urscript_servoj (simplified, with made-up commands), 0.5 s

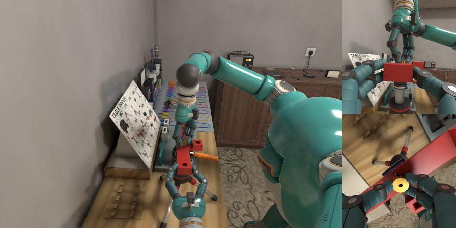R joints 128 43 -75 94 -71 95 20, 456 3 296, 3 1 -100, -50 -87 -2, 15, tips 0 -16 144, 12 17 146, -12 16 146. L joints 98 83 -110 112 51 66 113, 446 126 279, 13 -94 33, -99 -15 -2, 35, tips 0 26 144, 12 -27 146, -12 -26 146. Torso joints 417. Base. Camera 453 655 747, 6 -88 -47, -100 -8 1
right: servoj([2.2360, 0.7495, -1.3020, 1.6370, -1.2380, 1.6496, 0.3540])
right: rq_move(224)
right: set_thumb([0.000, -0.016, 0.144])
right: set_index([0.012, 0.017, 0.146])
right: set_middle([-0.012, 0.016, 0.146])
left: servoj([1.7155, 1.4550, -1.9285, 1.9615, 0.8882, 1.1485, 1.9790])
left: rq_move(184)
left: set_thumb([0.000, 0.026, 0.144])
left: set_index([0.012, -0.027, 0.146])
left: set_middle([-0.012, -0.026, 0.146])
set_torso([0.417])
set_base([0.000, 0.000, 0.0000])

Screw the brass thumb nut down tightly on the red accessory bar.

right: servoj([2.2375, 0.7564, -1.3172, 1.6432, -1.2318, 1.6294, 0.5279])
right: rq_move(254)
right: set_thumb([0.000, 0.015, 0.127])
right: set_index([0.012, -0.011, 0.133])
right: set_middle([-0.012, -0.012, 0.132])
left: servoj([1.7157, 1.4553, -1.9285, 1.9615, 0.8891, 1.1478, 1.9796])
left: rq_move(213)
left: set_thumb([0.000, -0.008, 0.128])
left: set_index([0.012, 0.001, 0.135])
left: set_middle([-0.012, 0.003, 0.134])
